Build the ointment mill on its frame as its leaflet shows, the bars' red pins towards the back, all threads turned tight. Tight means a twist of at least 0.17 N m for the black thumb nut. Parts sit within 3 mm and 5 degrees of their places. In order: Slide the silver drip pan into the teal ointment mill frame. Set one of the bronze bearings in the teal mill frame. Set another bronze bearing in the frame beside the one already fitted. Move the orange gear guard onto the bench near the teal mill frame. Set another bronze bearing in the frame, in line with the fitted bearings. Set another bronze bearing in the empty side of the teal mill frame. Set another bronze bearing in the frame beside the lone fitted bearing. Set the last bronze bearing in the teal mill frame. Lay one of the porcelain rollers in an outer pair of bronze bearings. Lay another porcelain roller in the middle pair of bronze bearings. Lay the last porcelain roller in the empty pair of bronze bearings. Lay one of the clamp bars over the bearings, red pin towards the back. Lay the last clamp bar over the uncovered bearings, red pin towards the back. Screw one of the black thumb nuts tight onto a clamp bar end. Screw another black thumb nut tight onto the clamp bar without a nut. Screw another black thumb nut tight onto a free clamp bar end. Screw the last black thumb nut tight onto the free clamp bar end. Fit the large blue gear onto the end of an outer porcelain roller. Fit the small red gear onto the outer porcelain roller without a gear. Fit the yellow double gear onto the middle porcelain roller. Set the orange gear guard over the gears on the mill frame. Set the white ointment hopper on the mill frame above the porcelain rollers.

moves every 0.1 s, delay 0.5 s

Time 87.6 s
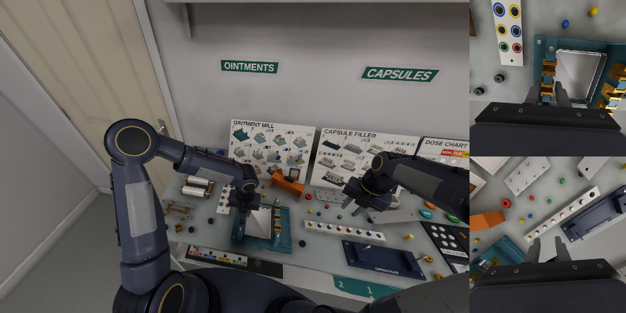C544 R605637321500600500576500435030e586540255 L511659329500600500598500482030e447556317

L441499492500486500500
L437504492500485500500
L438505491500485500500
L440506491500485500500
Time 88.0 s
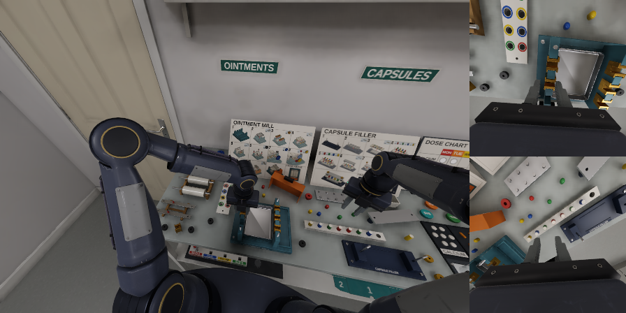C544 R605637321500600500576500435030e585540255 L507653328500600500599500485030e442552312

L438507492500485500500
L439508492500485501500
L442509492500486501500
L455517493500489500500
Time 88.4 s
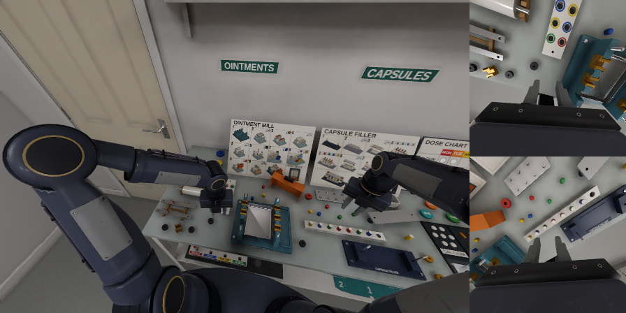C544 R605637321500600500576500435030e586540256 L483652325500600501600500506033e429545294

L471526495500493500500
L485528497500496501500
L496522499500499501500e488511522
L500512500
